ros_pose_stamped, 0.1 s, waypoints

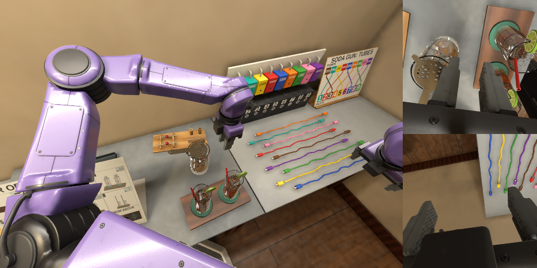R 488 -377 1115, 33 -38 -87, 76 65 0, 94. L 463 58 1080, 0 0 -100, -77 -64 0, 28. Base. Head 20 51. Camera 122 26 1537, 59 22 -78, 34 -94 0
right_pose: {position: {x: 0.4880, y: -0.3772, z: 1.1145}, orientation: {x: 0.407, y: 0.876, z: -0.108, w: 0.236}}
right_gripper: {position: 0.0940}
left_pose: {position: {x: 0.4632, y: 0.0583, z: 1.0799}, orientation: {x: 0.906, y: -0.424, z: 0.001, w: 0.001}}
left_gripper: {position: 0.0281}
base: {forward: 0.0000, left: 0.0000, turn_left: 0.000}
head: {pan: 0.348, tilt: 0.889}

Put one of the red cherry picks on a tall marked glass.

right_pose: {position: {x: 0.4875, y: -0.3766, z: 1.1148}, orientation: {x: 0.408, y: 0.877, z: -0.107, w: 0.230}}
left_pose: {position: {x: 0.4732, y: 0.1075, z: 1.0716}, orientation: {x: 0.901, y: -0.433, z: 0.001, w: 0.000}}
base: {forward: 0.0002, left: 0.0000, turn_left: 0.000}
head: {pan: 0.330, tilt: 0.888}
